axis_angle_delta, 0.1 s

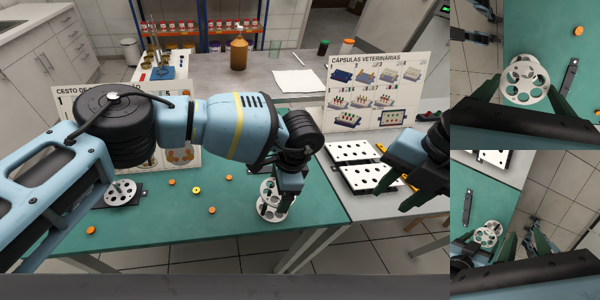R 302 -307 241, 0 0 -100, -74 -67 0, 34. L 399 -143 100, 1 0 -100, 100 -1 1, 94. Base. Head 0 47. Camera 121 0 561, 68 0 -73, 0 -100 0

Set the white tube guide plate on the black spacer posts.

left position: 0.0 0.0 -0.8; gripper: 8.4
base: 0.0 0.0 0.0
